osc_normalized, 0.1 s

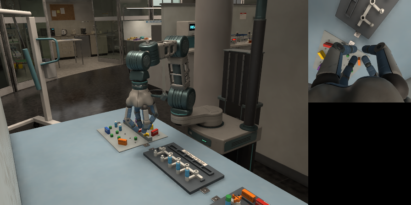R 532 125 102, 0 0 -100, 99 -16 0, 26, tips 0 -23 157, 23 0 157, 0 22 157, -23 0 157. Base. Camera 928 916 502, -47 -82 -32, -86 51 -3

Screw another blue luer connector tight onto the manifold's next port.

[0.005, -0.105, 0.000, 0.002, -0.001, 0.236, 0.67, 0.000, 0.000, 0.000, 0.000, 0.000, 0.000, 0.000, 0.000, 0.000, 0.000, 0.000, 0.000, 0.000, 0.000, 0.000]
